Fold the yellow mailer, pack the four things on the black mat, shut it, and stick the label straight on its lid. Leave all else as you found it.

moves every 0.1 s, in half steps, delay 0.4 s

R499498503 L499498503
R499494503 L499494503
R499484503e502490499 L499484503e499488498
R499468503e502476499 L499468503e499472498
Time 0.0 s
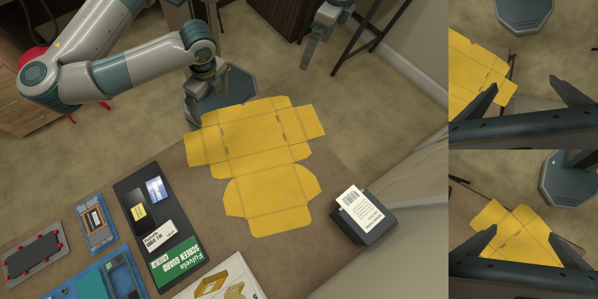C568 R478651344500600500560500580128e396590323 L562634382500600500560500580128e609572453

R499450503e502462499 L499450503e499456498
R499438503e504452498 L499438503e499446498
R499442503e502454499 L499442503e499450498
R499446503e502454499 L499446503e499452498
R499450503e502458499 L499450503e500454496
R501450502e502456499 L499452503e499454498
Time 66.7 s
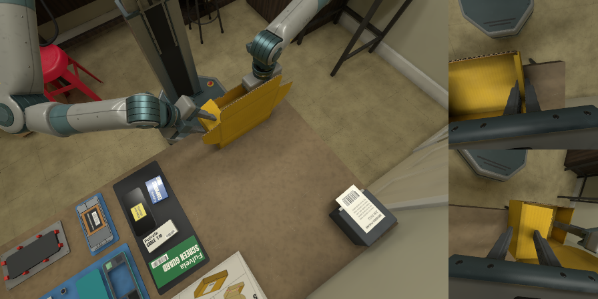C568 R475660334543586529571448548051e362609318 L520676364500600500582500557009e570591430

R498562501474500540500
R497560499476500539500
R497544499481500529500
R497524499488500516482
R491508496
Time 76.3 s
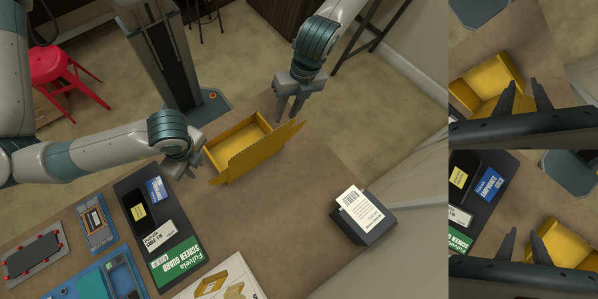C568 R466655289501600500546500589034e383593280 L538649332492598481598511518042e586574415

R483510345500440500500 L536450491463570507500
R488512342497442499517 L538450490464570506500
R490516346497444499500 L538448490465568508500
R487524352497444499504 L537448489464568509504
R476542369497442499500 L536448491464568509500
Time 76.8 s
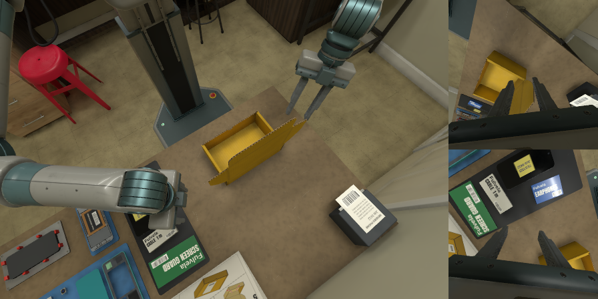C568 R458656261500600501499499600075e374584276 L545639330475591467594515469046e591568430

R469554389497444499500 L534450491464566506500e498506492
R472548429497458499500 L524462494472548504500
R481530462 L511476496483528502500
hold
hold
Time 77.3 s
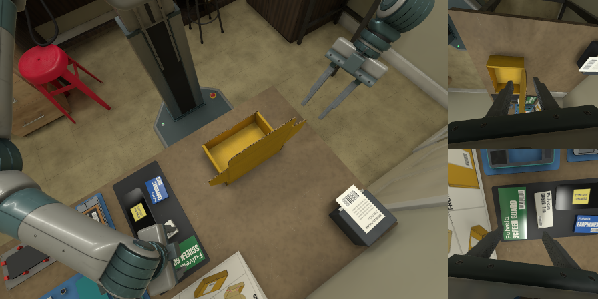C568 R455662232500600502461498592096e382580274 L553630327453581463569507428050e591567437

hold
hold
R499524498497500499500
R501546497
R499560498
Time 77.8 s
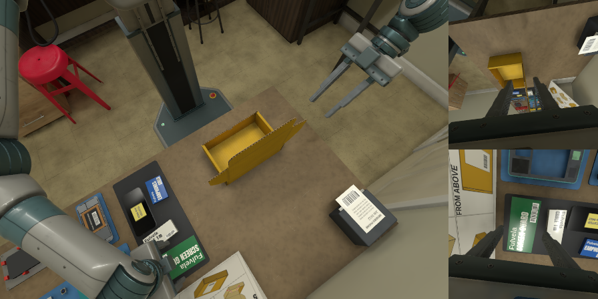C568 R453667225500600501448499586096e385581274 L555626327446576464555500417050e591568436

R499554498498500501500
R500534500
R498518501498500501471
hold
hold
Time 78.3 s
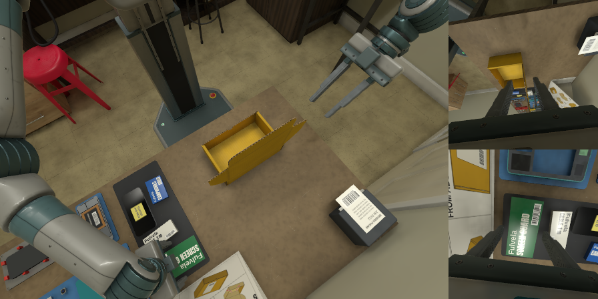C568 R453673224500600500448500585096e387584275 L555626326446576464556500417050e591568436

hold
R499496503
R498474508e493482492
R498450517e478474489
R496432539499498498500
R493432566
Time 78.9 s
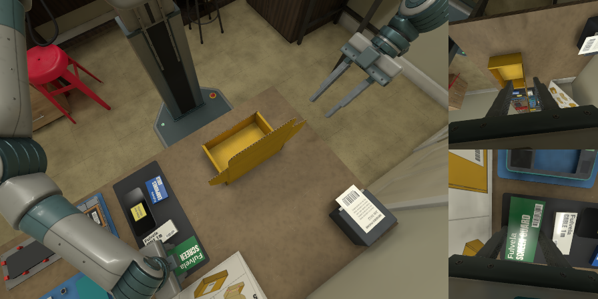C568 R453677224500600500448500586075e388586276 L556626327446576464556500417050e591568436

R490438597
R489446620500498500500
R489454641499498498500
R488458653499496498500
R491460658
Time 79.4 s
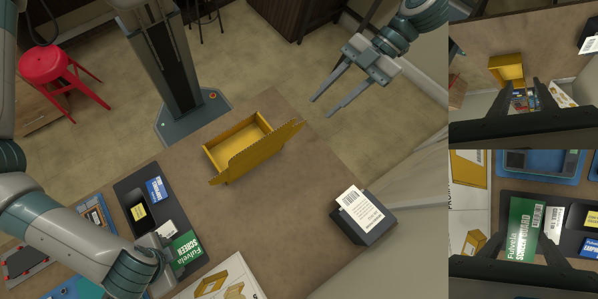C568 R452667230500600498448502585075e382582275 L555626326446576464555500417050e591568436

R497464659502496499500e467500507
R511470656
R528478654502498499500
R551486646500498500500
R573490636
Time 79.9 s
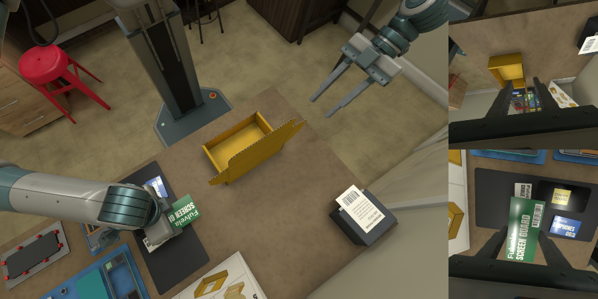C568 R451659257502600496446504584075e367581276 L555626327446576464556500417050e591568436

R595494621500498500500
R611494610
R623494599
R631494592
R633498588
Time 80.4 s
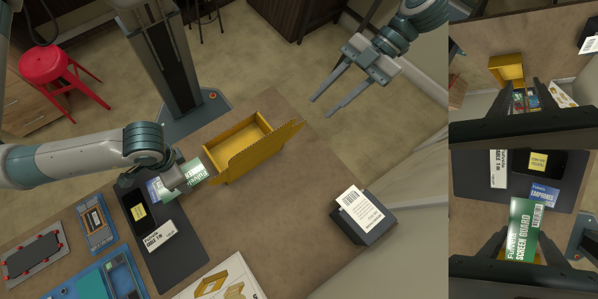C568 R457655283502600496445505583075e371584277 L555626327446576464556500417050e591568436

R634504586
R634516581
R627524572
R592522550
R552512528
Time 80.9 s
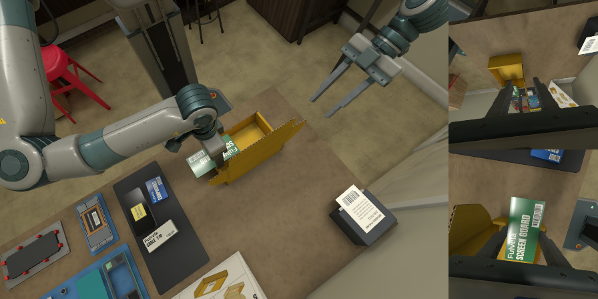C568 R483655304502600496445504583075e398591279 L556626327446576464555500417050e591568436

hold
hold
hold
hold
R498528501e497506504
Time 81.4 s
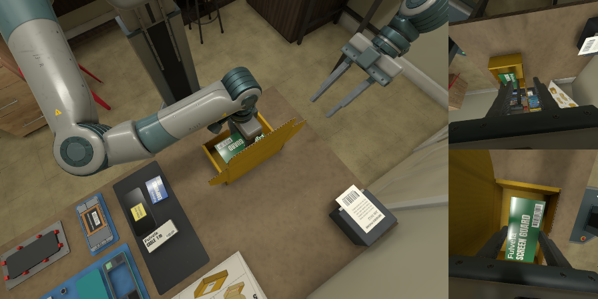C568 R503659315502600496445504583075e422595287 L556626327446576464556500417050e591568436

R498558501
R498584501
R498588501499498498500
R498574501
R496558502
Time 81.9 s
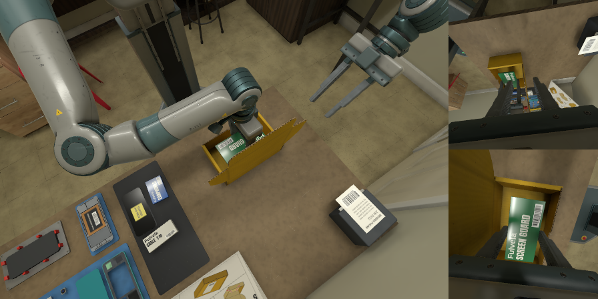C568 R503660316502600496445504583075e422596287 L556626327446576464556500417050e591568436

R498532501499500498500
R496516502500500500515
R498504501
hold
hold
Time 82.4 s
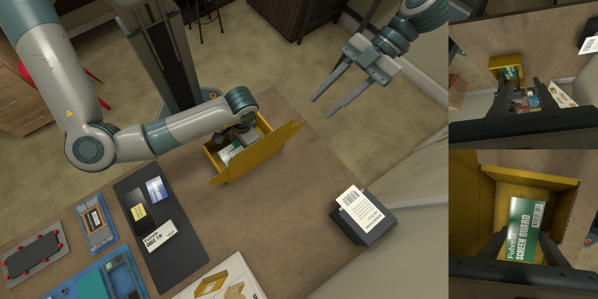C568 R503675316502600496444505583075e421602291 L556626327446576464556500417050e591568436

R497494499
R495464498
R490428494
R487396493
R477388488500504500500
R442410470500516500500
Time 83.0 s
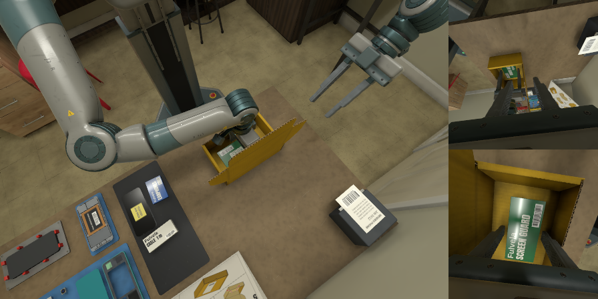C568 R503677316502600496444504583090e421603292 L556626327446576464556500417050e591568436

R403442449500530500500
R371466432502544499500
R354478423502550499500
R350484418503554501500e348484472
R353490417503558501500e348480481
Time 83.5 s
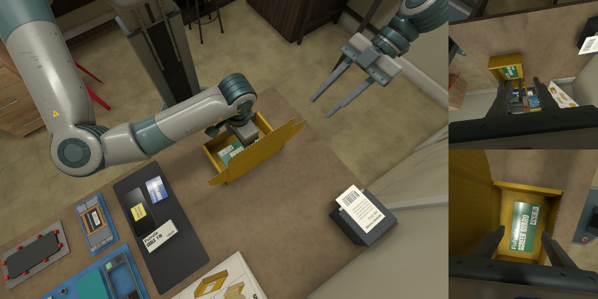C568 R500660314503600496446505584090e419596286 L556626327446576464555500417050e591568436

R359496411503566501500
R363502405503574501500
R366506398503582501500
R367510395503586501500
R368512393503588501500
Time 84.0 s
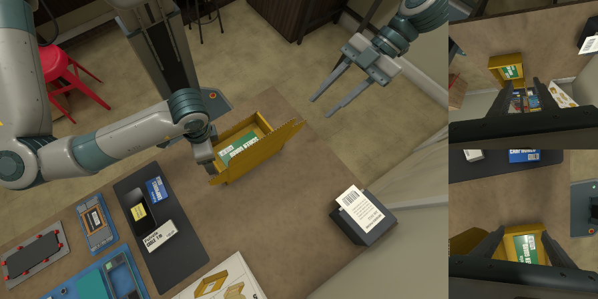C568 R474655299502600496476504597090e391594280 L555626327446576464556500417050e591568436

R369514392503588501497
R373518394503586501500
R376526399500586500500
R383544405500584500500e424482524
R393556418500578500500
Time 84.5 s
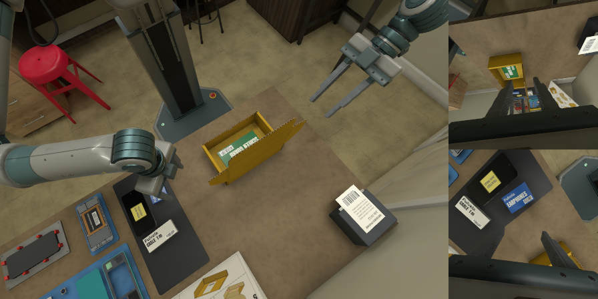C568 R451656281500600498523502597090e363590281 L555626327446576464556500417050e591568436

R425548443500556500500
R458528469
hold
hold
hold
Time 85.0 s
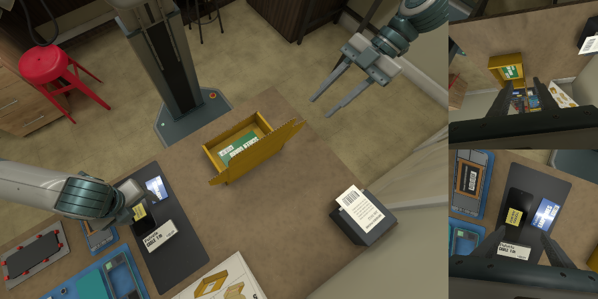C568 R425663259500600500577500564087e345586286 L555626326446576464556500417050e591568436

hold
hold
hold
R499522503
R500544504
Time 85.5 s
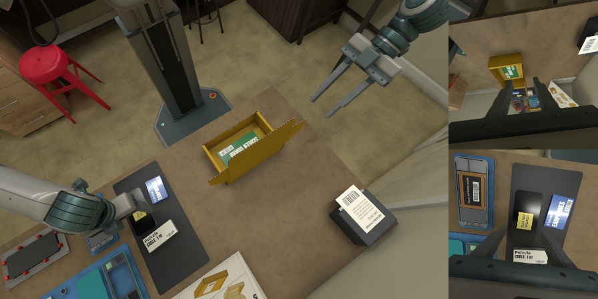C568 R420667255499600500585501553087e342586287 L555626326446576464556500417050e591568436

R500558504
R499552503
R498534501
R498516501500500500471
hold
hold
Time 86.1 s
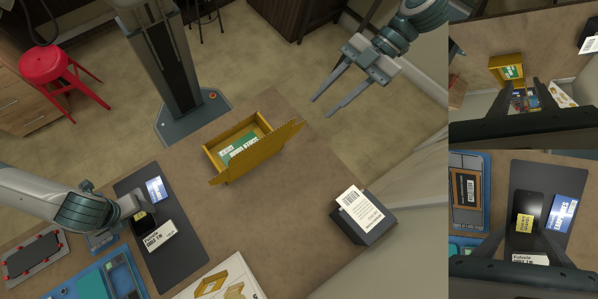C568 R420674255499600500585501553087e343588288 L555626326446576464556500417050e591568436

hold
R501496502
R505474504500496500500
R512450509500490500500
R528434521498476501500
R546432534498458501500
R567444552498440501500
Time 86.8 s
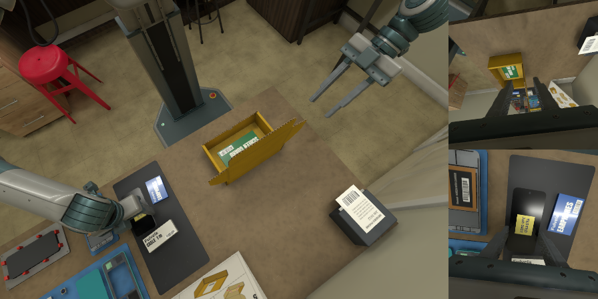C568 R420677255499600500585501553069e344590288 L555626326446576464556500417050e591568436

R586454564498424501500
R598462574498412501500
R601466579498406501500
R601468584498402501500
R600470586497402499500e588504474
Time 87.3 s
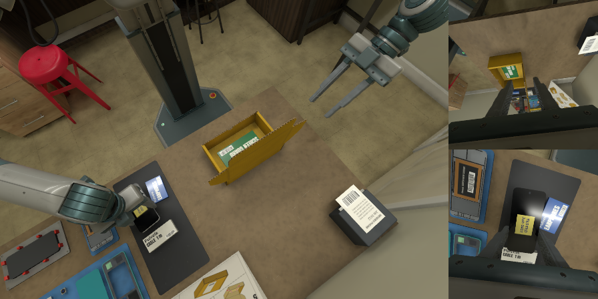C568 R426667259499600499573501568069e346587286 L555626326446576464556500417050e591568436

R598470587497402499500
R597470588497404499500
R597472588498410501500
R599474589498418501500
R608480589500436500500
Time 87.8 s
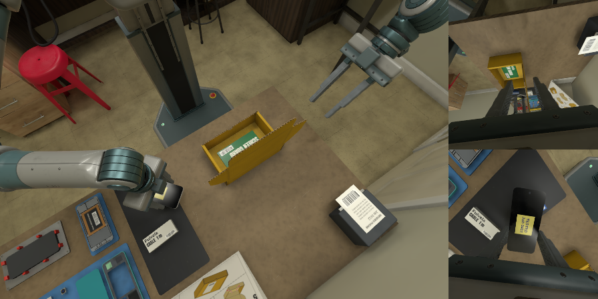C568 R445660275500600497520503598069e360589282 L555626326446576464556500417050e591568436

R618484590500454500500
R627490590500470500500
R634492590500480500500
R637496591499486498500
R638502588499488498500
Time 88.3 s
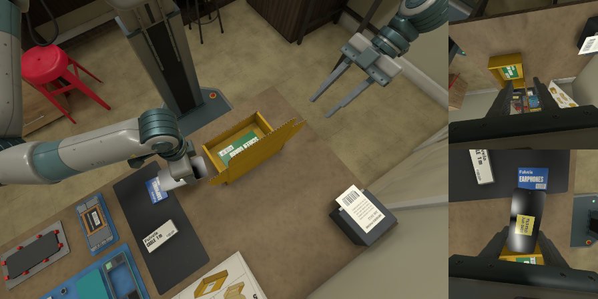C568 R465656292502600496461505592069e380590278 L555626326446576464556500417050e591568436

R636514585
R628522575499492498500
R592520554
R551512531
hold
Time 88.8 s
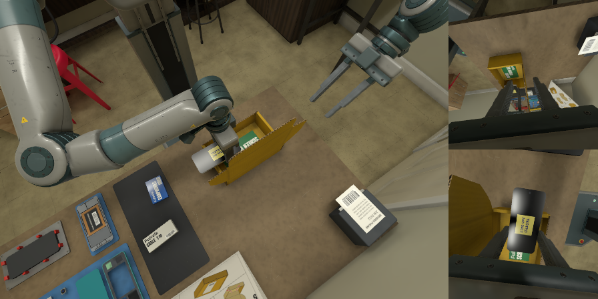C568 R491655309502600496447504585069e410594283 L556626327446576464556500417050e591568436

hold
hold
hold
R498524501
R497552499
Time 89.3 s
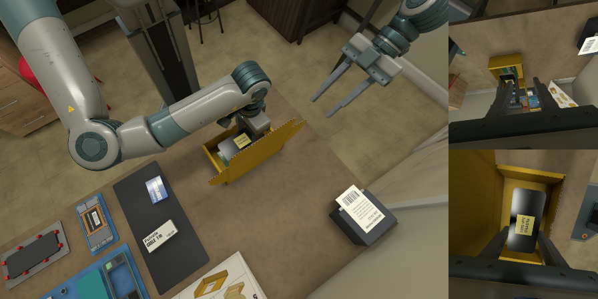C568 R508659319503600496444505583069e427597290 L556626327446576464556500417050e591568436

R496576500
R495582498
R496570500e497524515
R497550499
R498528501
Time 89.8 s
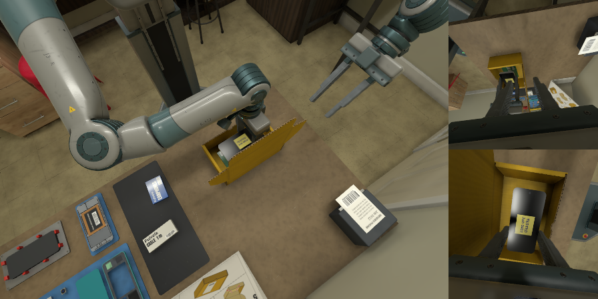C568 R508662319503600496444505583069e427598291 L556626327446576464556500417050e591568436

R496514500500500500513
hold
hold
hold
R497492499
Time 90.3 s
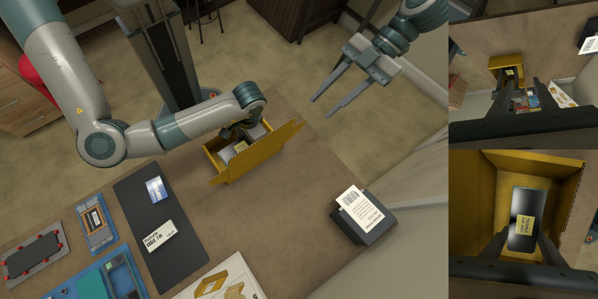C568 R508675319503600496444505583069e426603294 L556626327446576464556500417050e591568436

R495464498
R491432496
R487404493
R478398489
R448418472
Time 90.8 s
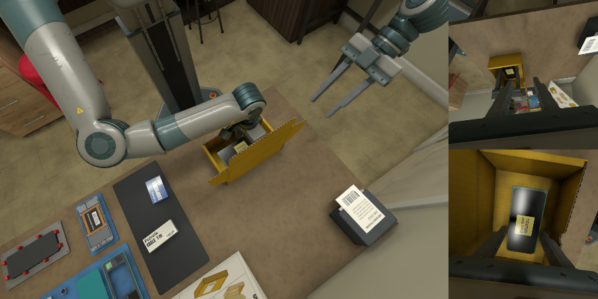C568 R508675319503600496444505583082e426603294 L556626327446576464556500417050e591568436

R409448452
R379470434501498502500
R364480427
R362484423
R363488422501498502500
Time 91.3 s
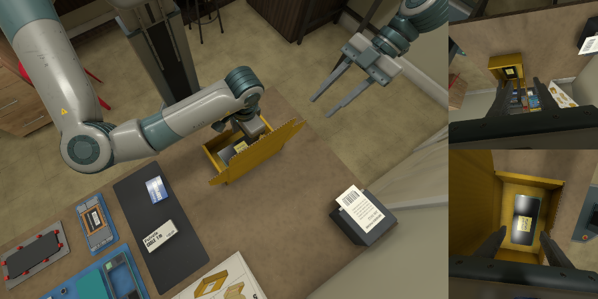C568 R504659316503600496444505583082e424597289 L556626327446576464555500417050e591568436

R371490416501498502500
R378492407502498504500
R387496395502498504500
R398502385502496504496
R410506374501496502500e407456492
